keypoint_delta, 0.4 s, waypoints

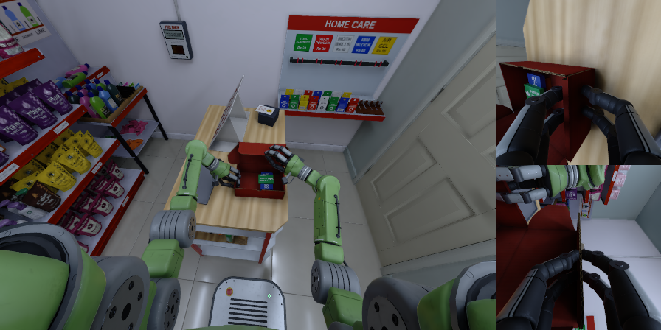R 91 537 491, -78 -4 63, -1 -100 -7, 0, tips 19 -3 145, 18 9 146, -18 6 146, -18 -6 146. L -60 702 448, 56 83 -5, -83 56 6, 6, tips 19 10 145, 18 -12 146, -18 -12 146, -18 13 146. Base. Head 5 52. Camera 1619, 0 78 62, 100 0 0

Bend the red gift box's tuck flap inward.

R501556515501439494499437471t500521487i500464475m500465475r500535476 L499501500507494500497501501t500477487i500536476m500536477r500465478 B500500500
